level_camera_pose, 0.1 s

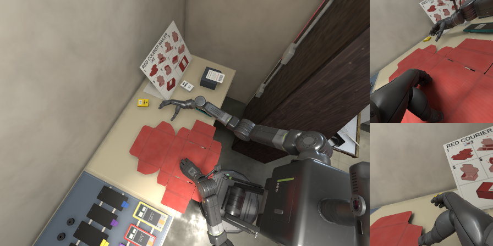R -94 956 466, -68 49 -55, -71 -26 65, 89, tips 15 -5 124, 21 99 126, 4 99 126, -12 99 122, -28 99 105. L 63 993 147, 5 98 20, 74 10 -67, 81, tips 14 2 124, 21 -95 125, 4 -95 125, -12 -96 122, -28 -96 107. Base. Camera 1873, 2 92 39, 100 -2 0
R477739367432549445429474565089t500500500i500500500m500500500r500500500l500500500 L516748287505598520574510433081t500500500i500500500m500500500r500500500l500500500 B500500500

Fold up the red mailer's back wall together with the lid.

Rt500500501l501500500 L516749287494596526572522434081t502499501
